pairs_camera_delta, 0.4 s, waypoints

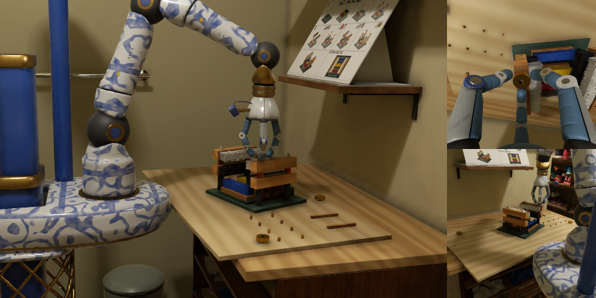R 98 10 1378, -3 98 19, -2 -20 98, 34, tips 0 -25 147, 22 13 146, -22 13 147. Base. Camera 445, 3 -98 -20

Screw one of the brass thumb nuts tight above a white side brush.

position x=+0 y=+0 z=+0 rotation rx=+1.6 ry=-54.2 rz=-10.7 grip=-7 thumb thumb_x=+0 thumb_y=+4 thumb_z=-1 index index_x=-4 index_y=-2 index_z=-1 middle middle_x=+5 middle_y=-3 middle_z=-2
